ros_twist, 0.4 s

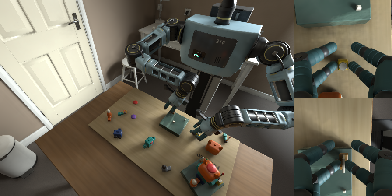R 336 -58 81, -2 -29 -96, -100 3 1, 25, tips 19 -21 131, 19 21 131, -19 8 127, -19 -10 128. L 367 116 41, -4 -39 -92, -100 9 1, 21, tips 19 20 129, 19 -17 129, -19 -17 129, -19 17 129. Base. Camera 814 119 650, -58 -41 -71, -58 81 1

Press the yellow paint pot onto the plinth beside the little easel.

right_twist: {linear: {x: 0.001, y: -0.002, z: -0.013}, angular: {x: 0.00, y: 0.00, z: 0.00}}
right_gripper: {position: 0.025}
right_thumb: {thumb_x: 0.000, thumb_y: 0.000, thumb_z: 0.000}
right_index: {index_x: 0.000, index_y: 0.000, index_z: 0.000}
right_middle: {middle_x: 0.000, middle_y: 0.000, middle_z: 0.000}
right_ring: {ring_x: 0.000, ring_y: 0.000, ring_z: 0.000}
left_twist: {linear: {x: -0.001, y: -0.001, z: 0.000}, angular: {x: 0.00, y: 0.00, z: 0.00}}
left_gripper: {position: 0.035}
left_thumb: {thumb_x: 0.000, thumb_y: 0.012, thumb_z: 0.003}
left_index: {index_x: 0.000, index_y: -0.019, index_z: 0.005}
left_middle: {middle_x: 0.000, middle_y: -0.019, middle_z: 0.005}
left_ring: {ring_x: 0.000, ring_y: 0.022, ring_z: 0.007}
cmd_vel: {linear: {x: 0.000, y: 0.000}, angular: {z: 0.000}}
